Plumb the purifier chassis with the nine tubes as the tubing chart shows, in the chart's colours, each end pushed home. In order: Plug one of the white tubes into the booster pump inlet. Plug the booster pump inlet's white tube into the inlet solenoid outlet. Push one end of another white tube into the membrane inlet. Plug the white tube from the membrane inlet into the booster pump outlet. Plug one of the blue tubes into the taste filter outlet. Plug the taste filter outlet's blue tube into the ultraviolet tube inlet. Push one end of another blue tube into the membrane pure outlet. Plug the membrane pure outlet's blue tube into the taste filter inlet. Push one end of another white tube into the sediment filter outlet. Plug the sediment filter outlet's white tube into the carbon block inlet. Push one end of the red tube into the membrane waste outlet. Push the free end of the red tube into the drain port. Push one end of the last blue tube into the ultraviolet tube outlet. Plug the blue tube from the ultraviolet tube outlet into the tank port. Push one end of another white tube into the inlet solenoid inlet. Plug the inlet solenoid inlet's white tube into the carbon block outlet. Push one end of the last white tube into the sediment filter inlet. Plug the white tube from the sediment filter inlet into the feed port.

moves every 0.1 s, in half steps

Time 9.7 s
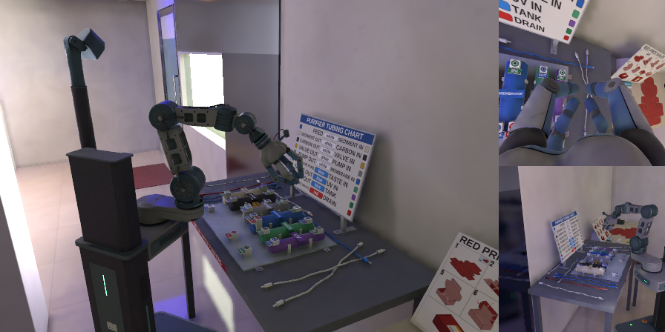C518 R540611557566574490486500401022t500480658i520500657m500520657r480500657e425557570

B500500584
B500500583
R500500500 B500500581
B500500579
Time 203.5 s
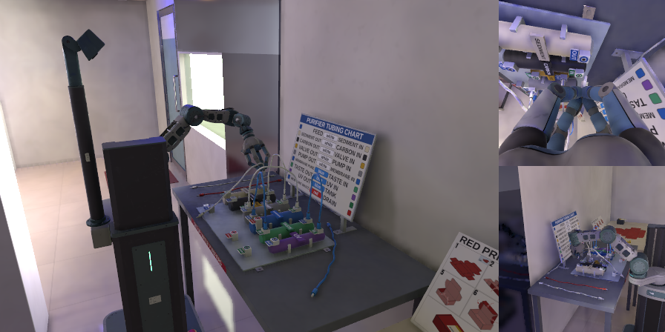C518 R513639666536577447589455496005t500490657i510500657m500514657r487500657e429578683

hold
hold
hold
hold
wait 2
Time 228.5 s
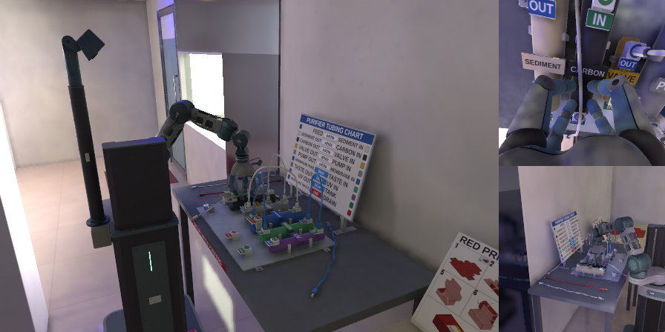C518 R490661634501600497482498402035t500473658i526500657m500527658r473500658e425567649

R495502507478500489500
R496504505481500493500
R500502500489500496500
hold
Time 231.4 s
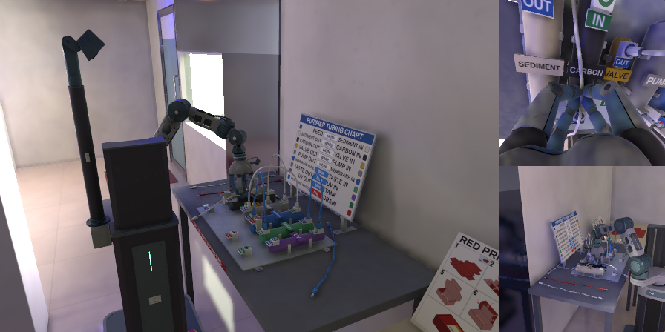C518 R490661635507598484482485403004t500488657i514500657m500511656r485500657e421567655

R500482500
R500478500
R500476500
R500480500
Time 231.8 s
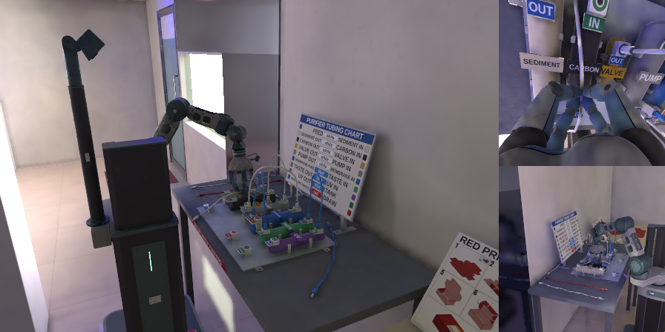C518 R490656635508598484482485403004t500488657i514500657m500511656r485500657e419565655

R500488500
hold
hold
hold
R500494500
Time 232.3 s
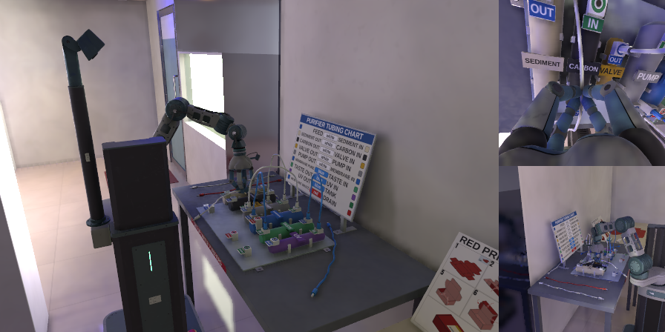C518 R490655635507598484482485403004t500488657i514500657m500511656r485500657e419565655

R500486500
R500472500503500499500
R500460500504500500500
R498448499509500499500
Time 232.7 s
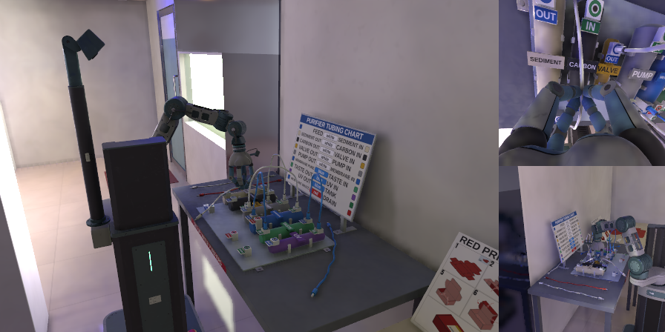C518 R490649635508599485482487403004t500488657i514500657m500511656r485500657e417564654

R499438502513500499500
R499432502516502498500
R499430502518502499500
R500432504517502500500
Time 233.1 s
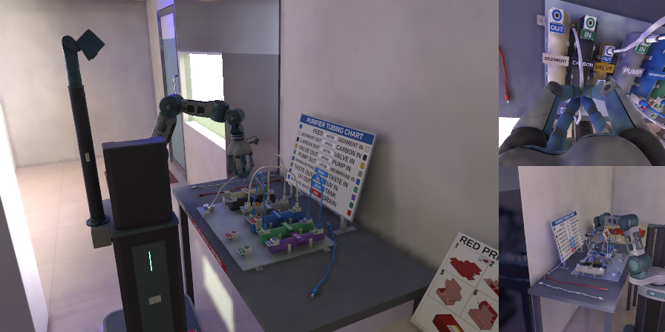C518 R490635636510599496481498402004t500488657i514500657m500511656r485500657e414561652

R500434504515502500500
R500444504513502501500
R499456504508500501500
R499470504
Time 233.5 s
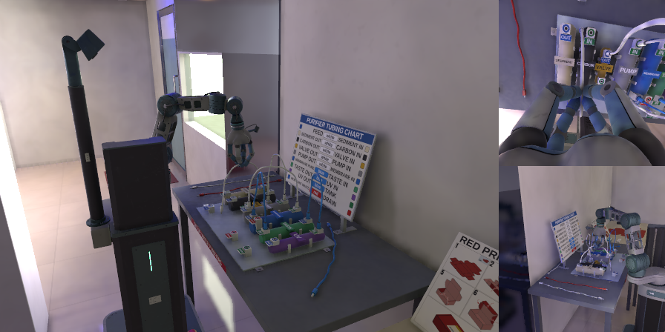C518 R490623637510599504480505402004t500488657i514500657m500511656r485500657e413559648

R499482502
hold
R500498500
hold
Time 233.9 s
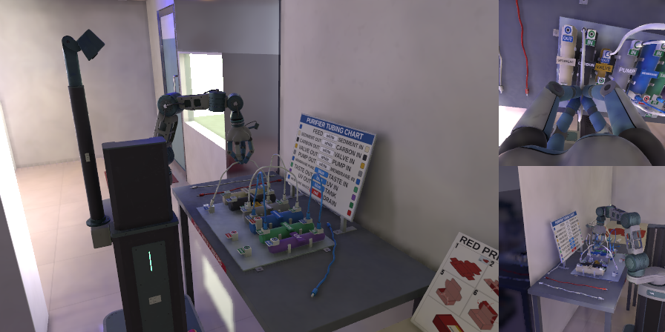C518 R490621637509599504480506402004t500488657i514500657m500511656r485500657e414559647

hold
hold
hold
hold
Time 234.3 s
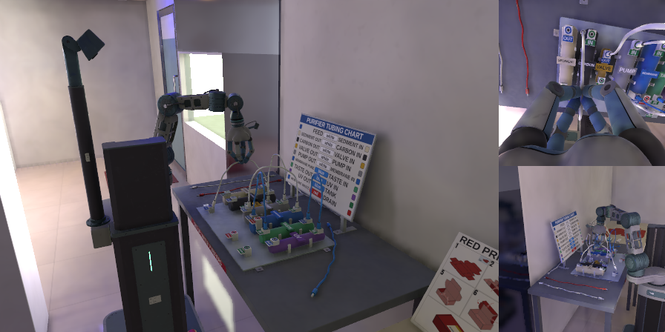C518 R490621637509599504480506402004t500488657i514500657m500511656r485500657e414559647

hold
hold
hold
R500500500
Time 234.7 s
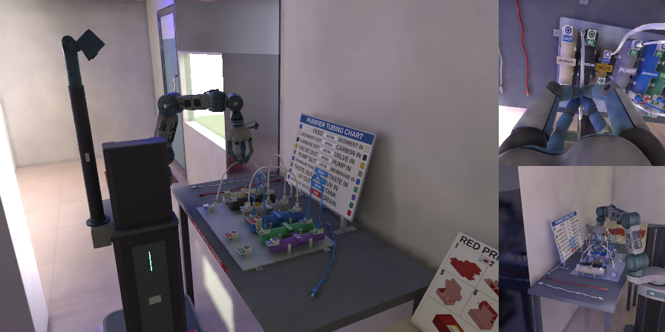C518 R490621637509599504480506402004t500488657i514500657m500511656r485500657e414559647

hold
hold
hold
hold
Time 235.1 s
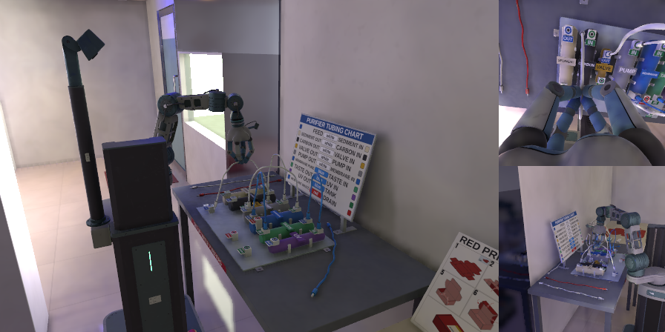C518 R490621637509599504480506402004t500488657i514500657m500511656r485500657e414559647

hold
hold
hold
R498498506
R495496513
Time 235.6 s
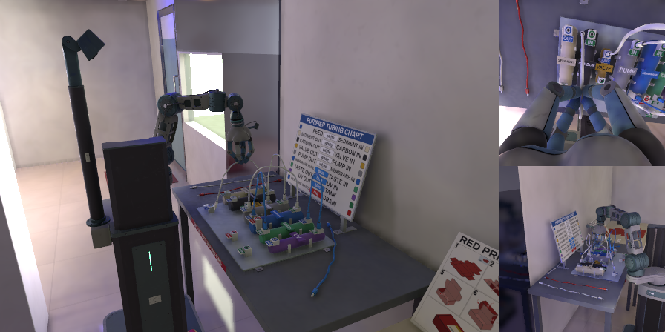C518 R490620637509599504480506402004t500488657i514500657m500511656r485500657e414559647

R491492529500502500500
R488488540
R483486553500504500500
R480486565502506501500
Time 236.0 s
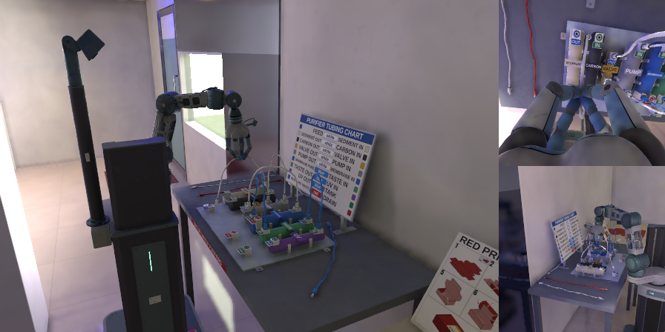C518 R487618646509599504478506403004t500488657i514500657m500511656r485500657e410558650

R479490573502508501500
R483496575502508501500
R486504576502508501500
R491510576503508499500
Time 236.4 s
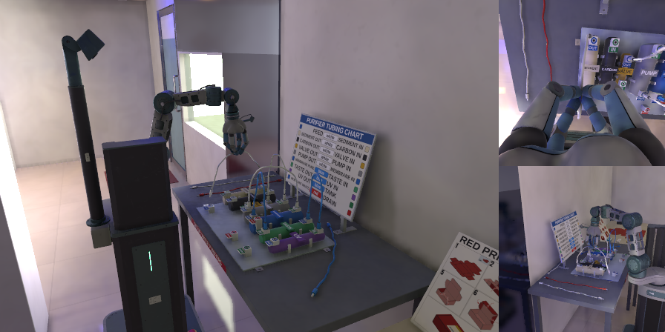C518 R483617662509599505472507404004t500488657i514500657m500511656r485500657e406557655

R500518575501508498500
R506526571500508500500
R516538562500506500500
R522548552500504500500
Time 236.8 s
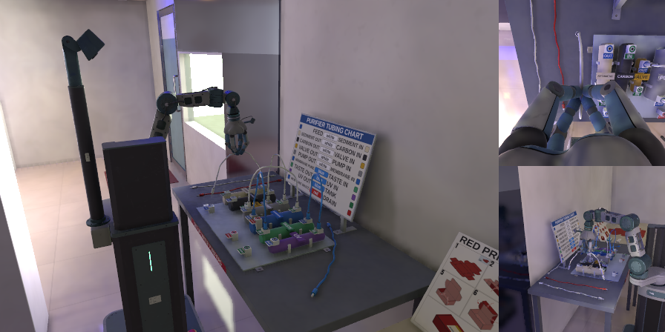C518 R485623677509599505467508406004t500488657i514500657m500511656r485500657e408559660

R523560539
R519568527
R513574516
R507576509
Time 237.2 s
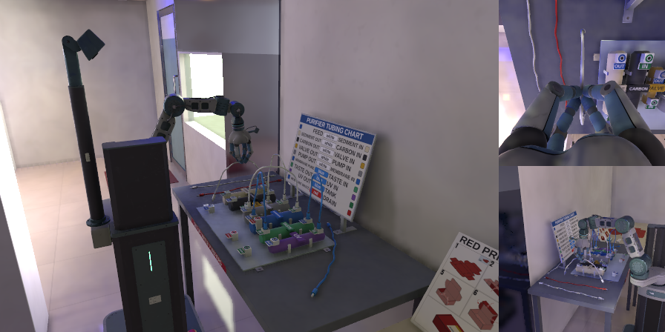C518 R489637684509599504466507406004t500488657i514500657m500511656r485500657e413563664

R501576503
R499576497
R493576497
R491576496
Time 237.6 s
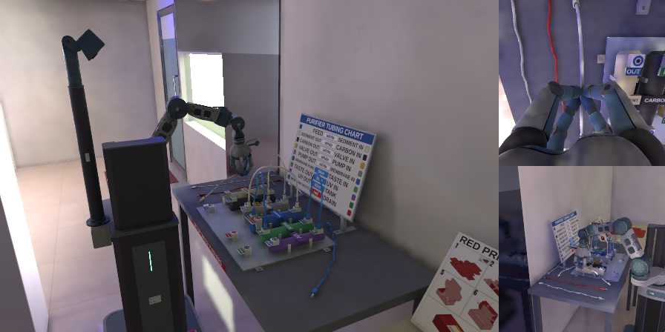C518 R489654684509599504466507406003t500488657i513500657m500511656r486500657e416565665

R491572496
R489566496e509520506
R489558496
R491548496
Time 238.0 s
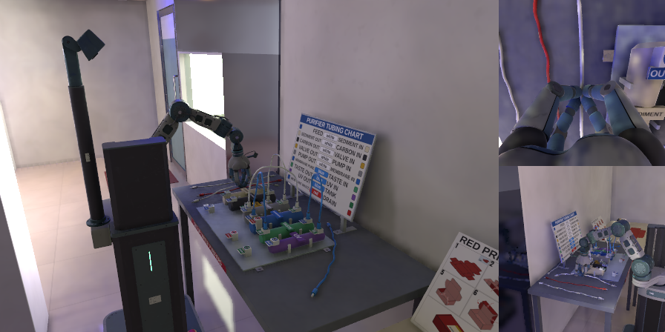C518 R487669683509599505466508406003t500488657i513500657m500511656r486500657e419569666

R495538496
R496532499
R496520499
R496512499
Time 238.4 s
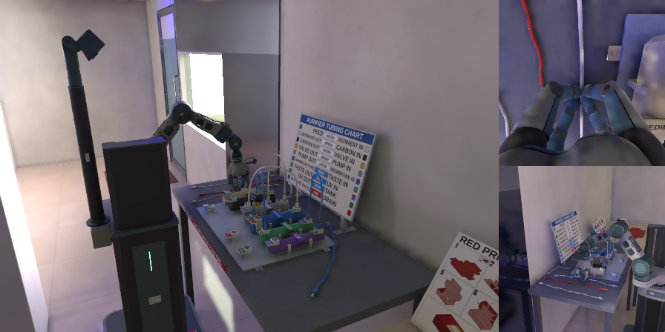C518 R486676682510599505466508406003t500488657i513500657m500511656r486500657e421571667

hold
R500502500
hold
hold
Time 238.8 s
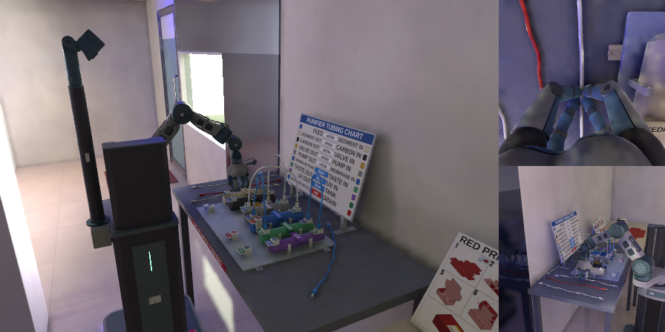C518 R486677682510599505466508406003t500488657i513500657m500511656r486500657e421571667

hold
Rt500518489i472500482m500475483r527500483
Rt500509494i483500490m500486491r517500490
Rt500497499i500500498m500502499r501500498
Rt500490500i508500500m500510501r493500500
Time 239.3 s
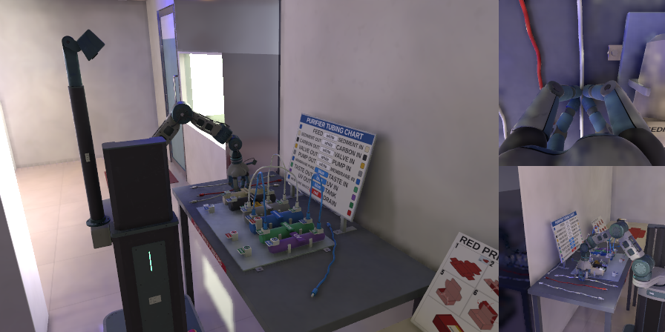C518 R486677682510599505466508406004t500488656i514500657m500511656r485500657e421571667

Rt500489502i509500501m500512502r492500501
Rt500490502i510500502m500513502r492500502
Rt500496501i505500501m500507501r496500501
Rt500501500i501500500m500501500r499500500
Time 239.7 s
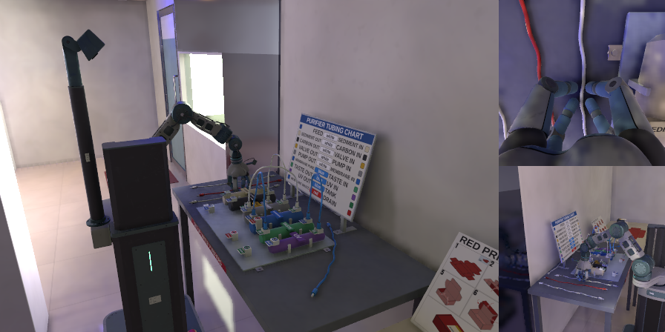C518 R486677682510599505466508406028t500477658i523500658m500523658r478500658e421571667

Rt500502500i499500500m500498500r501500500
hold
Ri499500500
R500496500
R500492500
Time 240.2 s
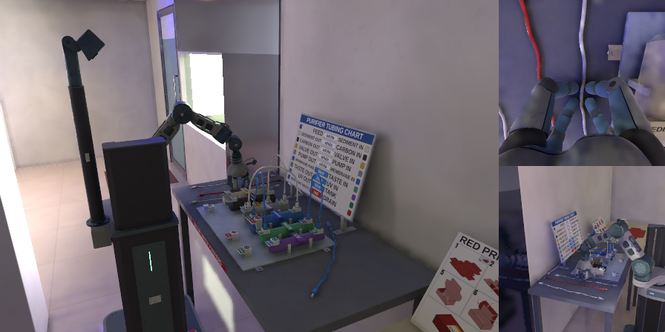C518 R486676682510599505466508406024t500478658i522500658m500522658r478500658e421571667

R500482500
R500470500
R500454500
R500446500
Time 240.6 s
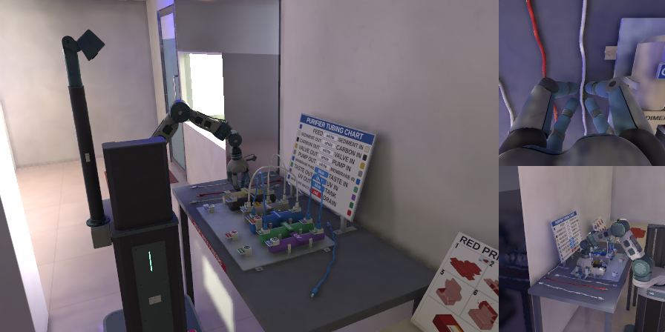C518 R486670682510599505466508406024t500478658i522500658m500522658r478500658e418569666

R500448500
R500460500
R500480500
R500494500
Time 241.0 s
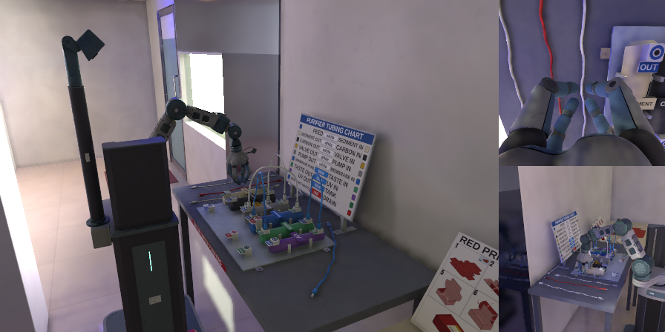C518 R486662682510599505466508406024t500478658i522500658m500522658r479500658e415566665

hold
hold
B502500500
B512500500
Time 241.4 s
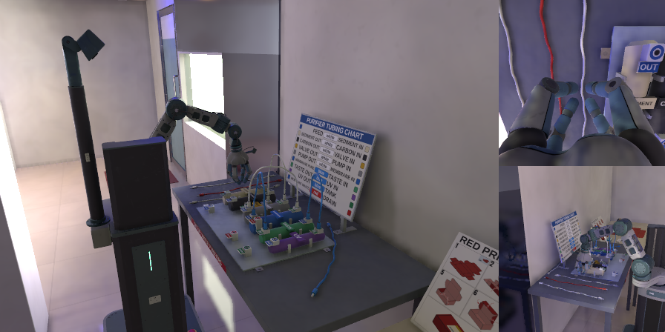C518 R485661683510599505466508406024t500478658i522500658m500522658r479500658e415566666

B526500500
B540500500
B549500500
B554500500
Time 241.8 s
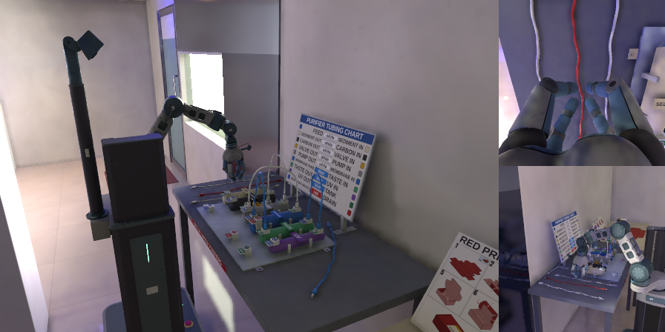C518 R478662700510599505466508406024t500478658i522500658m500522658r479500658e409566680

B554500500
B550500500
B540500500
B527500500
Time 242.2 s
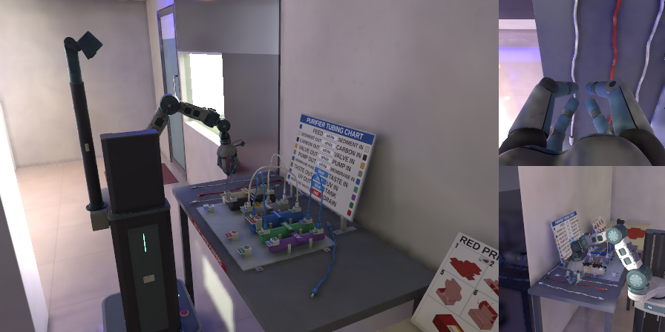C518 R469662719510599504466507406024t500478658i522500658m500522658r479500658e400566700

B512500500
hold
hold
hold
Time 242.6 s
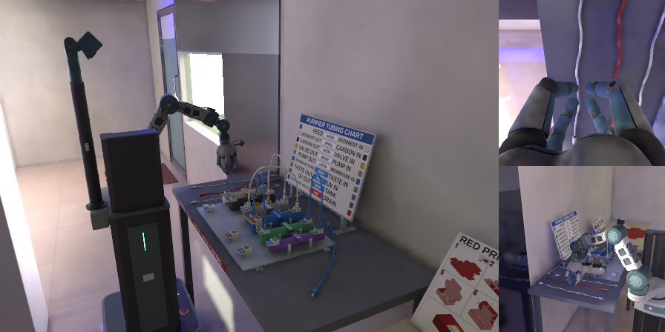C518 R469661720510599505466508406024t500478658i522500658m500522658r479500658e399566703

hold
R510498491502500494500t500501500i499500500m500499500r501500500
R522494483506500485500
R535492471515500469500
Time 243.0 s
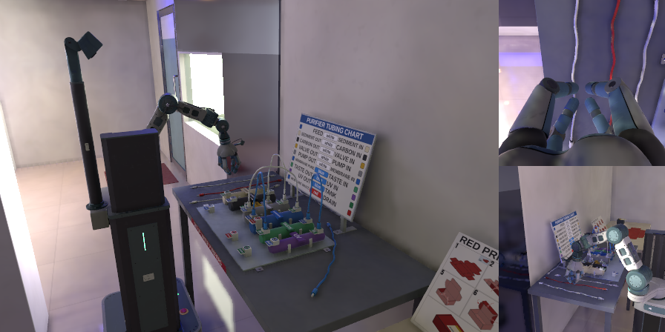C518 R473661718517598508467513407023t500479658i521500658m500521657r479500658e398566702

R548490461520500456500i499500500
R567486447519500458500
R584486437515500467500
R598490434511500478500
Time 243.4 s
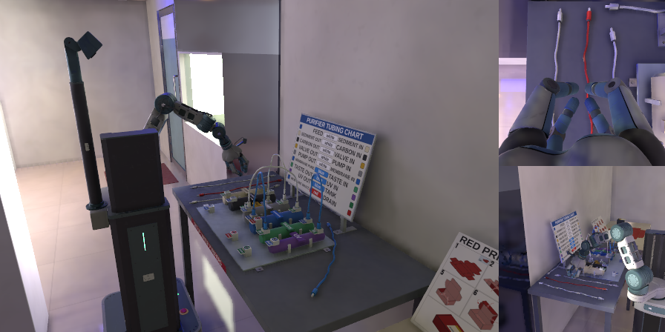C518 R489658706543588519473533409022t500479658i521500658m500521657r479500658e397565694

R601496435508500486500
R598506443509500482500
R593518451512500477500
R574528467514500471500
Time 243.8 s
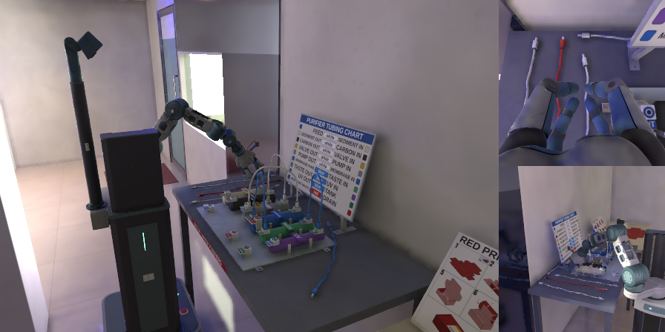C518 R509660695554580525478542412022t500479658i521500658m500521657r479500658e412570685

R554534483515500469500
R532530496509500478500
R517524500504500489500
hold
